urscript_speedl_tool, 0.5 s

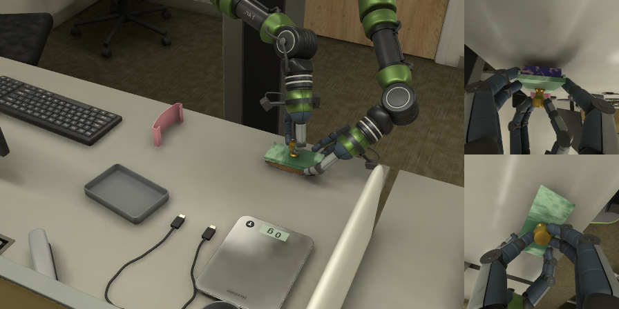R 143 840 1091, -1 100 1, -12 -1 99, 18, tips 0 -19 144, 12 17 146, -12 16 146. L 188 872 1068, -62 72 31, -44 0 -90, 61, tips 0 39 145, 12 -39 147, -12 -38 147. Base. Camera 907, 0 62 78, 100 0 0

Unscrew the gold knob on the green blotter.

speedl(in_tool([0.000, -0.001, -0.001, 0.00, 0.00, -0.08]), a=5) # right
rq_move(185) # right
set_thumb([0.000, -0.052, 0.014]) # right
set_index([0.000, 0.050, 0.011]) # right
set_middle([0.000, 0.048, 0.011]) # right
speedl(in_tool([0.000, 0.000, 0.000, 0.00, 0.00, 0.00]), a=5) # left
rq_move(164) # left
set_thumb([0.000, 0.000, 0.000]) # left
set_index([0.000, 0.000, 0.000]) # left
set_middle([0.000, 0.000, 0.000]) # left
set_base([0.000, 0.000, 0.000])
